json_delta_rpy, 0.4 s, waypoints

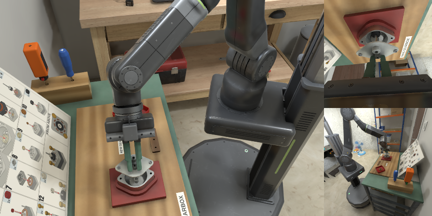R 324 437 970, -20 52 -83, -94 -35 0, 11. Base. Camera 178 780 1564, 15 -67 -73, -98 -22 0

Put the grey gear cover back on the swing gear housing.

{"arm": {"position": {"x": -2.1, "y": 5.1, "z": -3.4}, "rotation": {"roll": 0.4, "pitch": 0.2, "yaw": -0.5}, "grip": 0.00}, "base": {"forward": 0.0, "left": -0.1, "turn_left": 0.0}}
